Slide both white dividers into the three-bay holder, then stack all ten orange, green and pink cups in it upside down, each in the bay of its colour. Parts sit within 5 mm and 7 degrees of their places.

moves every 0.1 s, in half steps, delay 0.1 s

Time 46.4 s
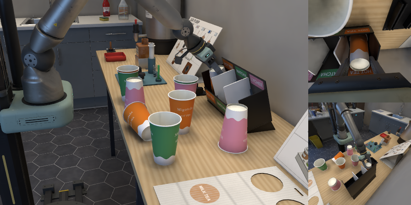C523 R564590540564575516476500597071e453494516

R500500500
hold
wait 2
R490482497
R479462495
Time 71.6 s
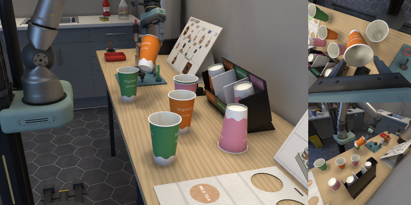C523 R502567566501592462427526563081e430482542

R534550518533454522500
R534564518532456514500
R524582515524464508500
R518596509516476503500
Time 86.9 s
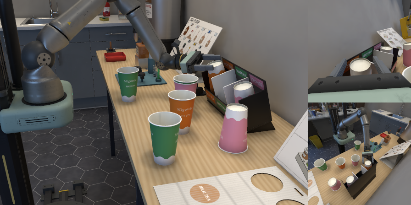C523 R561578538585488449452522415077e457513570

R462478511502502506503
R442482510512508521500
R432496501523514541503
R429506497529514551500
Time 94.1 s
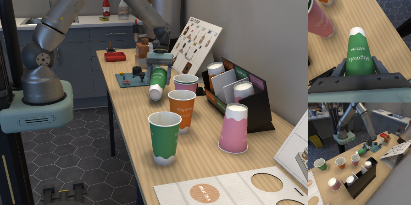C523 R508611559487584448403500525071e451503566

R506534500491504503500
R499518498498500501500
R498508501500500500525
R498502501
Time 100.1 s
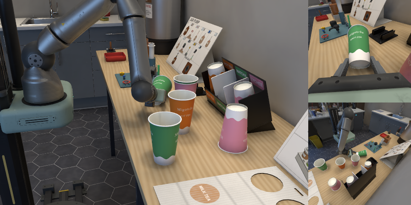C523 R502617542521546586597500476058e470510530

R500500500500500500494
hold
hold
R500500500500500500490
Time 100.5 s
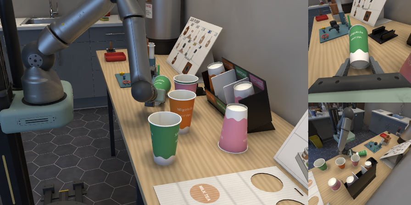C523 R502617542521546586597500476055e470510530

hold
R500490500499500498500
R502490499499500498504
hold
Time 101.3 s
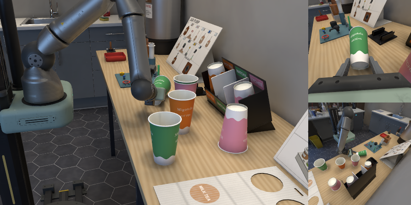C523 R503615542521546586597500476055e469509530

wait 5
R502480499499500498500
R505456496497500492500
R512430492493498481500
R521408488489494468500
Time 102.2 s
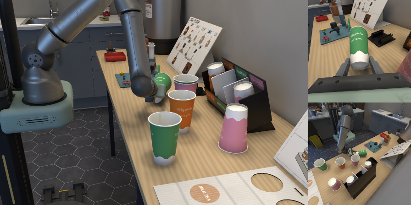C523 R504606541524546585597492477055e463502530

R529400486484492459500
R536400481479492452500e423440504
R541408479475492447500
R543416477470490445500
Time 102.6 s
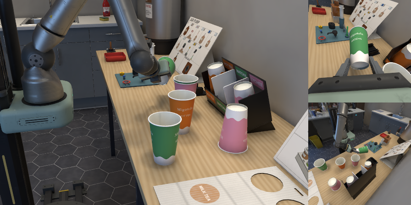C523 R511587538534548581590460485055e445488530

R544428474466488446500
R544438474464490447500
R545442476461488450500
R542446475457488451500
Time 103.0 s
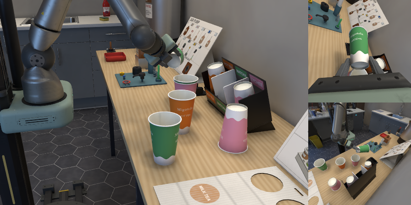C523 R520571532549551571566426508055e434482529

R544448474456488454500
R544448474455486456500
R544448474451486458500
R544448474450486460500
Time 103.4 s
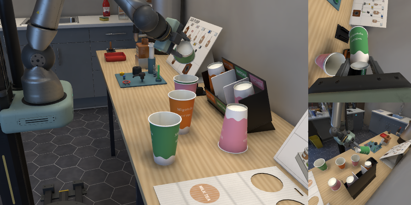C523 R530559527560554558535416542055e426479528

R541452473449484463500
R543460472446484466500
R543472472445484471500
R541484473444482473500e509504514
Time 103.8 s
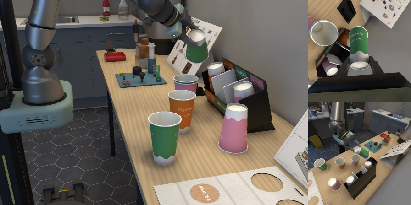C523 R541549520570558542503439579055e424478529

R543498472443482476500
R544508474441482478500
R541524473441482483500
R542534475444482486500
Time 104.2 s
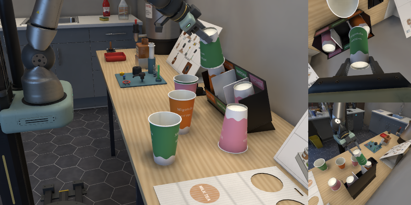C523 R551551514575561526482481597055e430480532

R542532487463488492500
R540520499484496497500
R525510504495498498500
hold
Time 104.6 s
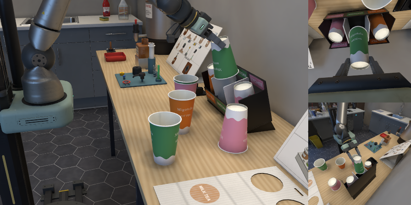C523 R558556512576562519476500597055e437484534

hold
R500498500500502500500
hold
hold
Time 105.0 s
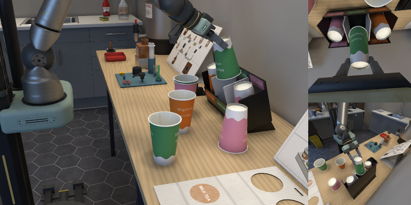C523 R559556512577561519476500597055e437484534

R500518500
R504538501
R514558504
R523570505e548528511
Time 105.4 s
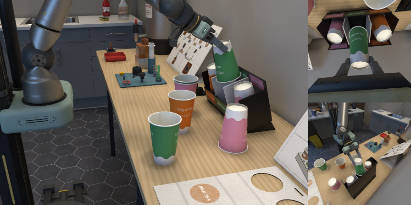C523 R560563513577561519476500597055e441486534

R525578506e555536512
R526580508
R525576504
R523570505
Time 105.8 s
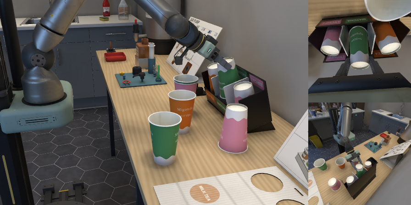C523 R566581514577561519476500597055e454494536

R517552505
R510532503
R505516502
R503506501500500500515
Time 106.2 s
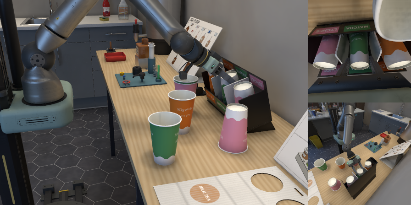C523 R569589515577561519476500597055e459499537

hold
hold
hold
hold
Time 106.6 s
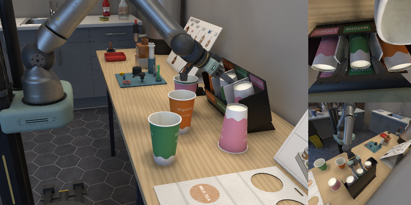C523 R569589515577561519476500597070e459499537

hold
R489482498
R476460493
R467440480499504503500
R466438463498510507504
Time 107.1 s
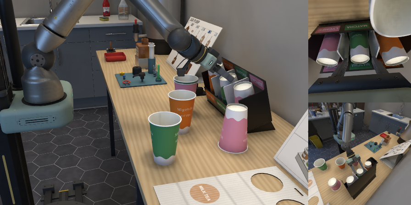C523 R564581513576562517477500597070e453494536

R476454432498520513500
R488480407497528522506e503502503
R497500395498534524500e528522513
R495508396500534525506e541534515
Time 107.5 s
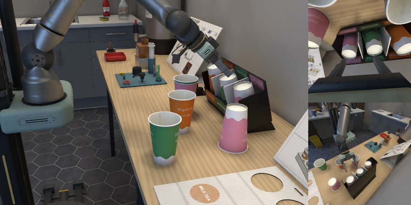C523 R561576491567574500500500600086e452493536

R493512394500534525500e552544509
R493516396502536525500e556552502
R494520398504536524500e560558490
R494524405505532521500e558558478
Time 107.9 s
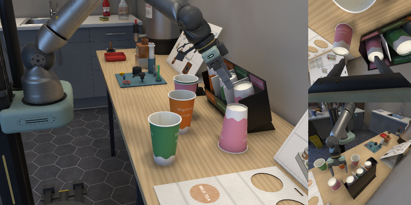C523 R559579471552585487524500597086e464504536

R494522428505524515500
R496516453504516511503
R498508475502510506500
hold
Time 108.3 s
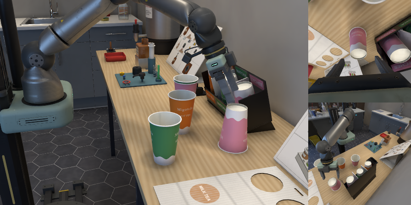C523 R558583459542589484537500593089e471512531

hold
hold
hold
hold
R504518499500500500497
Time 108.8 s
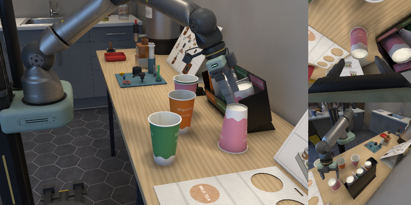C523 R558583459542589483537500593088e471512531

R509536497500500500495
R511548496
R512550498
R512544498
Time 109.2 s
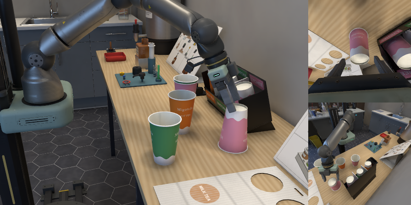C523 R561592458542589483537500593084e474516530

R509536497
R503520497
R502508499e505508502
hold
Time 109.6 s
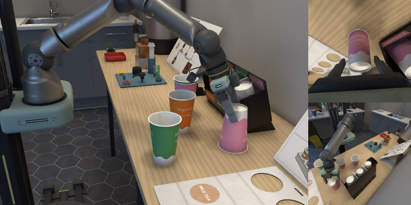C523 R562597458542589483537500593084e476519529

R501500502
hold
R500500500500500500473
hold
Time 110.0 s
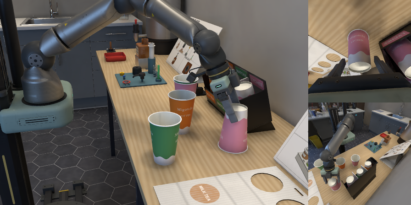C523 R562597458542589483537500593065e476519529

R500500500
hold
hold
hold
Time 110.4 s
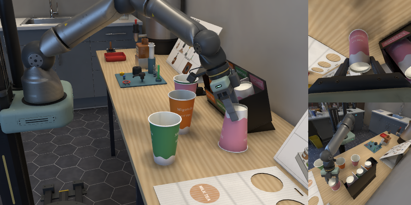C523 R562597458542589483537500593058e476519529

hold
R484486497
R473468495
R478440499500500500497
R491418505501500497496
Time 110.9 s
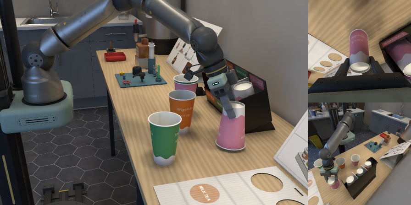C523 R558590457542589483537500593057e473514530

R497406510501502497509e475470513
R500402511501502497500e479476514
R502414512501502497500
R502450506
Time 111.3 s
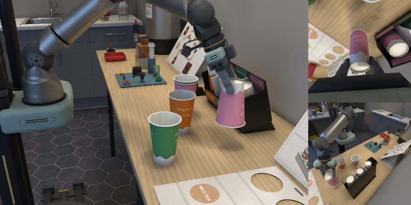C523 R558569460544588484538498592057e467507532

R501488502
R502502499
hold
R500498500
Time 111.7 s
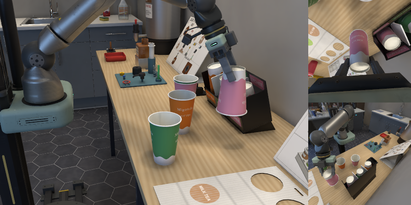C523 R558567460544588483539498592057e467507532

R501480504
R501454508499502496500
R500436525501506491500
R503428545504508486500
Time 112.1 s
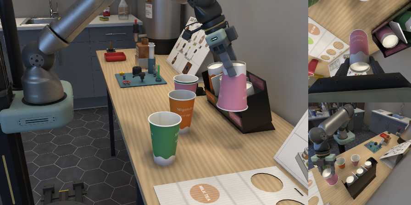C523 R558561461546587483540497592057e464503534

R507446568506510481500e460470548
R510474583508514476500e456472562
R512508587508514476500e457476560
R512530576509512478500e465484546
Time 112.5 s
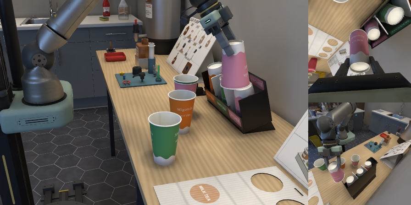C523 R560551477558580483546486587057e454497545

R522530550505506485500e490500527
R530518525502502495500
R522510509
R507504502
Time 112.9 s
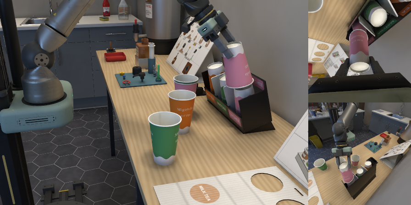C523 R565557487563575483549478585057e455498549

R500498500
hold
R503502501
R509520501
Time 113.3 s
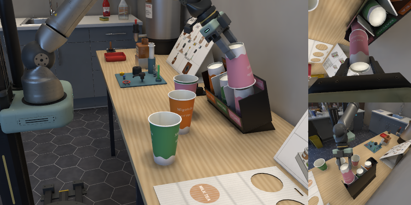C523 R565557487563575483549478585057e455499549

R518544504
R525568506
R525578506
R521568505e528530501
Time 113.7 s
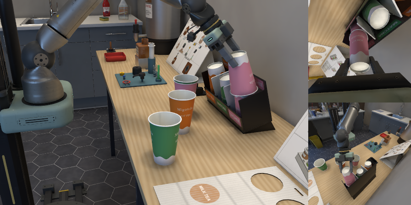C523 R570571488563575483549478585057e461504548

R514546504
R508522504
R500508500499500498517
hold
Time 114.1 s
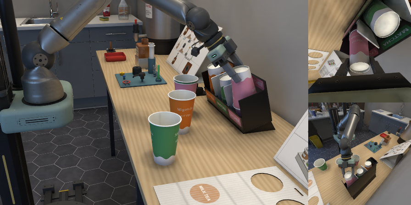C523 R572577489564575483548478585072e463507548

R500500500500500500500
hold
hold
hold
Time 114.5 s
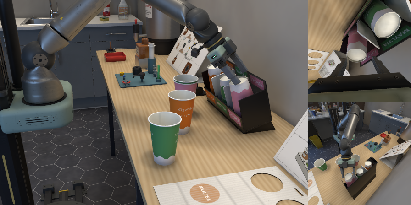C523 R572577489564575483548478585074e463507548

hold
hold
hold
R488480502
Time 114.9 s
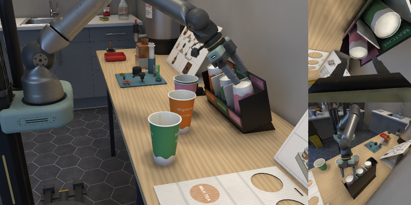C523 R572577489564575483548478585074e463507548

R474460505501498502506
R450460522498492507500
R432476543495482515508
R422498561494474519500e443462524
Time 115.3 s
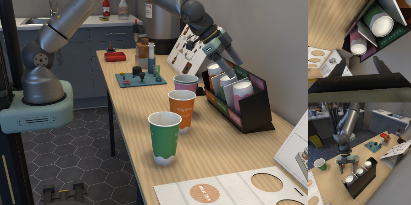C523 R562570494561578486543482588088e454498551

R420520567493470522508
R419530571492468524500
R419530571492466524508
R419530571493466524500
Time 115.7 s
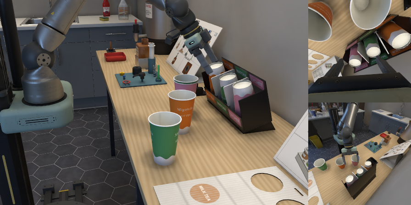C523 R544575509550587494523494597104e441491555

R422528568493468524504e455480518
R438522554494474519500e465488516
R456518539496482512500e475492509
R476510517498490507500
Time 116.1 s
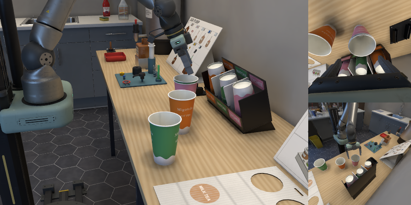C523 R531579520539592499505499600108e433488557

hold
hold
R504518501
R507534502
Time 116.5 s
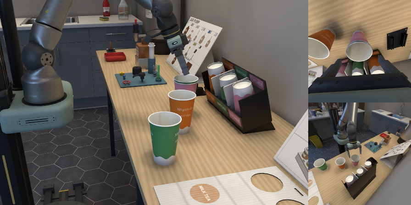C523 R529581521538593499502500600108e434488557

R509538501
R506532500
R504520501
R502508499
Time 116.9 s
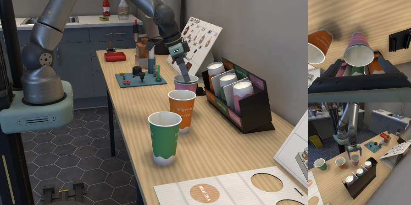C523 R531589521537593499502500600108e438490557

hold
hold
R500500500500502500473
hold
